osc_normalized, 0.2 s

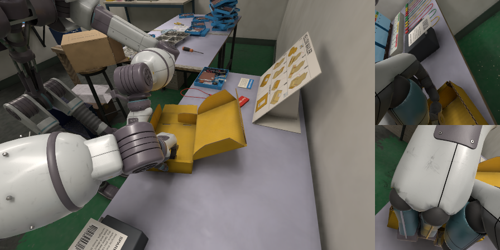R 672 -152 46, -2 -4 -100, -3 100 -4, 4, tips 16 46 151, 26 68 153, 6 73 152. L 622 -149 68, 21 16 -96, -19 97 12, 0, tips 24 -45 133, 28 -65 131, 9 -54 93. Base. Camera 878 -413 533, -29 66 -70, 93 36 -5

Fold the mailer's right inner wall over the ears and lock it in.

[0.000, 0.000, 0.000, 0.000, 0.000, 0.000, 0.99, 0.000, 0.000, 0.000, 0.000, 0.000, 0.000, 0.000, 0.000, 0.000, 0.004, 0.002, 0.061, 0.000, 0.000, 0.000, 0.96, 0.000, 0.000, 0.000, -0.001, -0.014, 0.007, 0.000, 0.000, 0.000, 0.000, 0.000, 0.000]
